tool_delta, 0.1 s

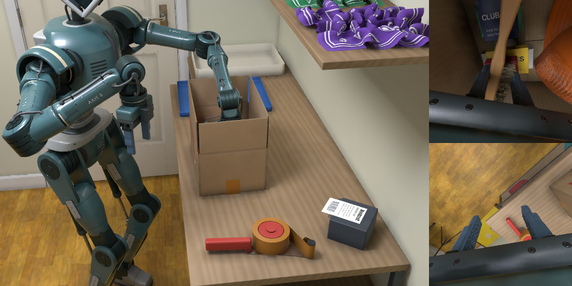R -212 699 1141, 1 100 0, 37 0 93, 70. L 61 936 1410, 12 98 -17, 25 14 96, 35. Base. Camera 1828, -1 53 85, 100 1 0

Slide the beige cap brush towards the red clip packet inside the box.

R500500500 L490503502502501509497 B500500500
